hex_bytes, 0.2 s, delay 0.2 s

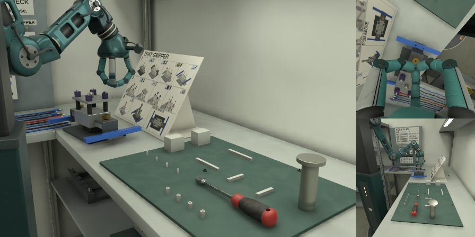R -193 181 1059, 0 100 0, -85 0 -53, 5, tips 0 -11 136, 9 5 136, -9 5 136. Base. Camera 361, 0 26 97, 100 0 0

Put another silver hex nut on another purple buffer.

5FD7E380B8077F46C9FFF800800800800800800800800800800800800
